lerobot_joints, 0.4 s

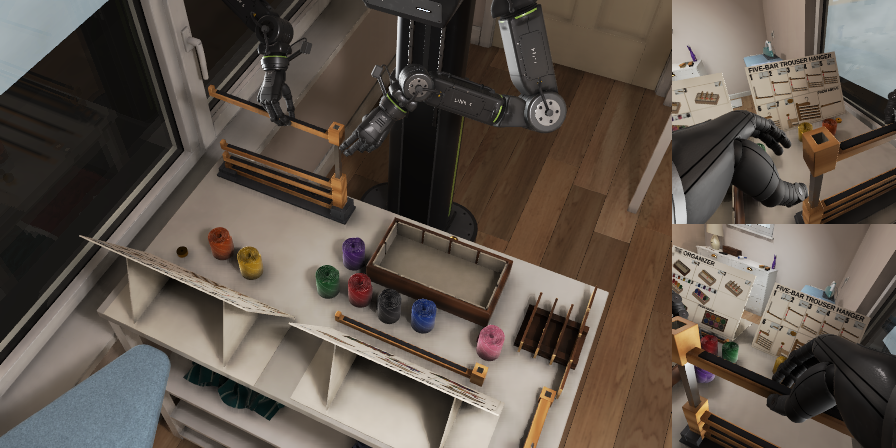R joints 62 73 -95 138 17 -47 101, 405 -161 286, 7 42 -90, 100 -2 7, 11, tips 13 26 104, 19 50 105, 5 50 105, -9 36 47, -18 35 43. L joints 21 35 -52 132 16 -69 80, 405 5 286, 1 -57 -82, -100 -1 0, 42, tips 13 -12 105, 20 -67 105, 5 -67 105, -9 -34 55, -18 -32 50. Torso joints 938. Base. Camera 1419 540 1463, -53 -31 -79, -46 89 -4
{"right_j1.pos": 62.1, "right_j2.pos": 73.2, "right_j3.pos": -95.1, "right_j4.pos": 138.5, "right_j5.pos": 16.6, "right_j6.pos": -46.7, "right_j7.pos": 100.7, "right_grip.pos": 14, "right_thumb_x.pos": 12.8, "right_thumb_y.pos": 26.0, "right_thumb_z.pos": 104.1, "right_index_x.pos": 19.1, "right_index_y.pos": 49.8, "right_index_z.pos": 105.0, "right_middle_x.pos": 5.2, "right_middle_y.pos": 49.6, "right_middle_z.pos": 105.3, "right_ring_x.pos": -8.5, "right_ring_y.pos": 35.6, "right_ring_z.pos": 46.8, "right_little_x.pos": -18.1, "right_little_y.pos": 34.6, "right_little_z.pos": 42.9, "left_j1.pos": 20.8, "left_j2.pos": 34.9, "left_j3.pos": -51.7, "left_j4.pos": 132.2, "left_j5.pos": 16.0, "left_j6.pos": -68.5, "left_j7.pos": 80.1, "left_grip.pos": 53, "left_thumb_x.pos": 12.9, "left_thumb_y.pos": -11.8, "left_thumb_z.pos": 104.6, "left_index_x.pos": 19.9, "left_index_y.pos": -66.9, "left_index_z.pos": 105.1, "left_middle_x.pos": 5.4, "left_middle_y.pos": -66.9, "left_middle_z.pos": 105.2, "left_ring_x.pos": -8.6, "left_ring_y.pos": -33.7, "left_ring_z.pos": 55.5, "left_little_x.pos": -18.3, "left_little_y.pos": -32.3, "left_little_z.pos": 49.6, "t1.pos": 938.1, "forward.pos": 0.0, "left.pos": 0.0, "turn_left.pos": 0.0}

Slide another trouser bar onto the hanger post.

{"right_j1.pos": 59.3, "right_j2.pos": 72.0, "right_j3.pos": -95.5, "right_j4.pos": 136.5, "right_j5.pos": 12.3, "right_j6.pos": -45.8, "right_j7.pos": 102.4, "right_grip.pos": 0, "right_thumb_x.pos": 14.6, "right_thumb_y.pos": 41.9, "right_thumb_z.pos": 98.2, "right_index_x.pos": 18.1, "right_index_y.pos": 42.1, "right_index_z.pos": 102.2, "right_middle_x.pos": 5.1, "right_middle_y.pos": 42.3, "right_middle_z.pos": 102.1, "right_ring_x.pos": -8.9, "right_ring_y.pos": 35.0, "right_ring_z.pos": 47.4, "right_little_x.pos": -17.7, "right_little_y.pos": 34.6, "right_little_z.pos": 42.9, "left_j1.pos": 21.3, "left_j2.pos": 29.4, "left_j3.pos": -54.1, "left_j4.pos": 129.2, "left_j5.pos": 12.2, "left_j6.pos": -70.1, "left_j7.pos": 80.2, "left_grip.pos": 53, "left_thumb_x.pos": 12.9, "left_thumb_y.pos": -11.9, "left_thumb_z.pos": 104.6, "left_index_x.pos": 19.9, "left_index_y.pos": -67.3, "left_index_z.pos": 105.1, "left_middle_x.pos": 5.4, "left_middle_y.pos": -66.9, "left_middle_z.pos": 105.1, "left_ring_x.pos": -8.6, "left_ring_y.pos": -33.5, "left_ring_z.pos": 55.0, "left_little_x.pos": -18.0, "left_little_y.pos": -32.4, "left_little_z.pos": 49.6, "t1.pos": 938.2, "forward.pos": 0.0, "left.pos": 0.1, "turn_left.pos": 0.0}
